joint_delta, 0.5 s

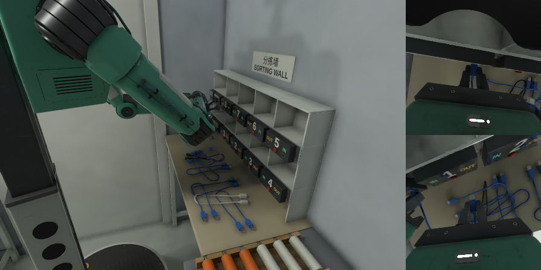R joints 43 0 -67 69 18 -89 88, 611 48 124, 32 -18 -93, -47 -88 0, 15. L joints 29 7 -21 70 17 -69 -1, 718 161 108, 42 -14 -90, -31 -95 0, 15. Torso joints 861. Base. Camera -1 -775 605, 51 75 -42, 83 -56 1

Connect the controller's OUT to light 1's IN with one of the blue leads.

R500500500500501500500486 L489503502515495517503485 B501500499
